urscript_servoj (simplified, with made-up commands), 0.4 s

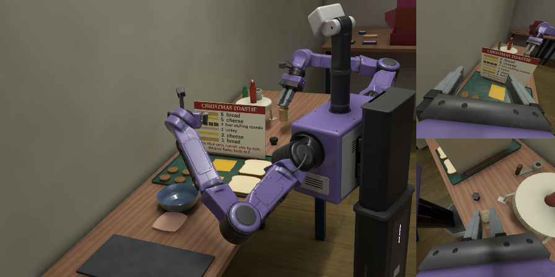R joints 142 80 54 116 112 86 -78, 427 -222 132, 5 67 -74, 100 -8 0, 20. L joints 145 107 71 124 112 69 -55, 428 303 265, 60 -75 -27, -80 -59 -13, 94. Torso joints 608. Base. Camera -663 1327 844, 64 -65 -41, -73 -67 -9
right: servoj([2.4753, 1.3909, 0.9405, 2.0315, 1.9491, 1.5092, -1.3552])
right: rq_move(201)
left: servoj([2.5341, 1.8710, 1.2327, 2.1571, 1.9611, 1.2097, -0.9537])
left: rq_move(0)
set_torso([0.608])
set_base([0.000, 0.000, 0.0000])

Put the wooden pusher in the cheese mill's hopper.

right: servoj([2.4803, 1.1558, 0.9853, 1.6057, 2.0164, 1.7608, -1.5955])
right: rq_move(254)
left: servoj([2.5339, 1.8708, 1.2323, 2.1562, 1.9614, 1.2100, -0.9547])
set_base([0.000, 0.000, -0.0001])
